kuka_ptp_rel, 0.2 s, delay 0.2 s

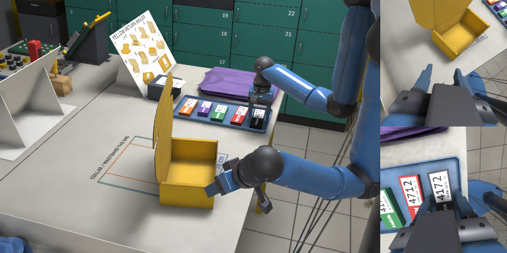R joints 34 -8 111 -8 -99 60, 329 -417 30, -1 -15 -99, -100 10 0, 58. L joints 32 -9 128 43 -105 -62, 415 254 172, 46 -49 -74, -73 -69 0, 55. Torso joints 756. Base. Camera 352 1137 877, 14 -85 -51, -98 -18 2

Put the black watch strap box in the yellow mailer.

R: PTP_REL {A1 0.02, A2 0.03, A3 -0.30, A4 0.00, A5 0.27, A6 0.01}
